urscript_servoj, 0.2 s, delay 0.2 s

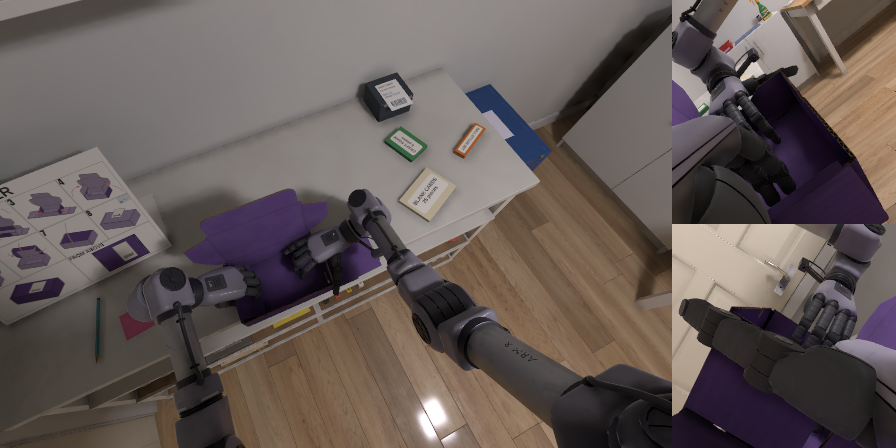R joints 26 1 51 65 -88 -98, 471 -79 819, -8 46 -88, 3 89 46, 19, tips 112 49 65, 24 81 126, 5 85 124, -14 83 121, -41 110 97. L joints 16 -5 82 40 -96 -85, 465 104 861, 0 -13 -99, 1 99 -13, 41, tips 15 -19 125, 23 -75 126, 5 -75 126, -13 -75 122, -34 -76 110. Torso joints 651. Base. Camera 215 -26 1662, 38 -18 -91, -42 -91 0
servoj([0.4519, 0.0185, 0.8849, 1.1428, -1.5273, -1.7139]) # right
rq_move(205) # right
set_thumb([0.112, 0.049, 0.065]) # right
set_index([0.024, 0.081, 0.126]) # right
set_middle([0.005, 0.085, 0.124]) # right
set_ring([-0.014, 0.083, 0.121]) # right
set_little([-0.041, 0.110, 0.097]) # right
servoj([0.2813, -0.0844, 1.4268, 0.6940, -1.6697, -1.4760]) # left
rq_move(145) # left
set_thumb([0.015, -0.019, 0.125]) # left
set_index([0.023, -0.075, 0.126]) # left
set_middle([0.005, -0.075, 0.126]) # left
set_ring([-0.013, -0.075, 0.122]) # left
set_little([-0.034, -0.076, 0.110]) # left
set_torso([0.651])
set_base([0.000, 0.000, 0.0000])

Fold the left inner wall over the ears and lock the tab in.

servoj([0.4712, 0.0160, 0.8256, 1.1354, -1.5258, -1.7149]) # right
rq_move(212) # right
set_thumb([0.111, 0.050, 0.065]) # right
set_index([0.024, 0.079, 0.126]) # right
set_middle([0.005, 0.083, 0.124]) # right
set_ring([-0.014, 0.080, 0.122]) # right
set_little([-0.042, 0.110, 0.097]) # right
servoj([0.2881, -0.0867, 1.4063, 0.6722, -1.6602, -1.4800]) # left
rq_move(161) # left
set_thumb([0.015, -0.025, 0.125]) # left
set_index([0.023, -0.075, 0.125]) # left
set_middle([0.005, -0.075, 0.125]) # left
set_ring([-0.013, -0.070, 0.122]) # left
set_little([-0.033, -0.071, 0.110]) # left
